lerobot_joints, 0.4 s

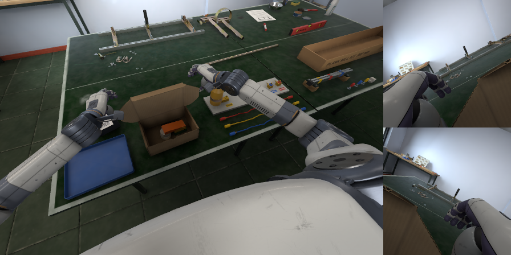R joints 26 50 -30 103 37 -31 33, 646 -256 966, 48 30 -82, 84 10 53, 62, tips 9 8 124, 21 85 126, 4 85 125, -12 85 121, -27 88 109. L joints 46 41 -63 109 0 -51 78, 634 98 965, 50 -27 -82, -85 3 -53, 61, tips 9 -8 124, 24 -85 126, 6 -85 125, -10 -40 66, -21 -39 59. Torso joints 724. Base. Camera 117 -27 1425, 53 -22 -82, -38 -93 0
{"right_j1.pos": 25.7, "right_j2.pos": 50.4, "right_j3.pos": -29.9, "right_j4.pos": 102.9, "right_j5.pos": 36.5, "right_j6.pos": -30.8, "right_j7.pos": 33.3, "right_grip.pos": 65, "right_thumb_x.pos": 9.3, "right_thumb_y.pos": 7.9, "right_thumb_z.pos": 123.8, "right_index_x.pos": 20.7, "right_index_y.pos": 85.3, "right_index_z.pos": 125.6, "right_middle_x.pos": 4.0, "right_middle_y.pos": 84.8, "right_middle_z.pos": 125.0, "right_ring_x.pos": -12.0, "right_ring_y.pos": 85.2, "right_ring_z.pos": 121.1, "right_little_x.pos": -27.4, "right_little_y.pos": 87.7, "right_little_z.pos": 109.1, "left_j1.pos": 46.5, "left_j2.pos": 40.6, "left_j3.pos": -63.2, "left_j4.pos": 109.2, "left_j5.pos": 0.0, "left_j6.pos": -51.4, "left_j7.pos": 77.7, "left_grip.pos": 64, "left_thumb_x.pos": 9.1, "left_thumb_y.pos": -8.4, "left_thumb_z.pos": 123.9, "left_index_x.pos": 23.7, "left_index_y.pos": -84.6, "left_index_z.pos": 125.6, "left_middle_x.pos": 6.2, "left_middle_y.pos": -84.6, "left_middle_z.pos": 125.3, "left_ring_x.pos": -9.7, "left_ring_y.pos": -40.2, "left_ring_z.pos": 66.2, "left_little_x.pos": -21.5, "left_little_y.pos": -39.5, "left_little_z.pos": 59.2, "t1.pos": 724.0, "forward.pos": 0.0, "left.pos": 0.0, "turn_left.pos": 0.0}

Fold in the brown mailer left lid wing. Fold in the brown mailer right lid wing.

{"right_j1.pos": 32.2, "right_j2.pos": 54.4, "right_j3.pos": -37.5, "right_j4.pos": 103.2, "right_j5.pos": 56.9, "right_j6.pos": -34.2, "right_j7.pos": 26.5, "right_grip.pos": 64, "right_thumb_x.pos": 20.6, "right_thumb_y.pos": 8.7, "right_thumb_z.pos": 125.2, "right_index_x.pos": 20.7, "right_index_y.pos": 85.2, "right_index_z.pos": 125.6, "right_middle_x.pos": 4.0, "right_middle_y.pos": 84.3, "right_middle_z.pos": 125.2, "right_ring_x.pos": -12.0, "right_ring_y.pos": 85.4, "right_ring_z.pos": 121.2, "right_little_x.pos": -27.5, "right_little_y.pos": 87.7, "right_little_z.pos": 109.1, "left_j1.pos": 51.1, "left_j2.pos": 41.7, "left_j3.pos": -66.4, "left_j4.pos": 109.7, "left_j5.pos": 16.9, "left_j6.pos": -47.4, "left_j7.pos": 74.3, "left_grip.pos": 63, "left_thumb_x.pos": 20.3, "left_thumb_y.pos": -8.7, "left_thumb_z.pos": 124.3, "left_index_x.pos": 23.7, "left_index_y.pos": -84.4, "left_index_z.pos": 125.2, "left_middle_x.pos": 6.1, "left_middle_y.pos": -84.6, "left_middle_z.pos": 125.3, "left_ring_x.pos": -9.7, "left_ring_y.pos": -40.3, "left_ring_z.pos": 66.3, "left_little_x.pos": -21.3, "left_little_y.pos": -39.3, "left_little_z.pos": 58.7, "t1.pos": 723.4, "forward.pos": 0.0, "left.pos": 0.0, "turn_left.pos": 0.0}
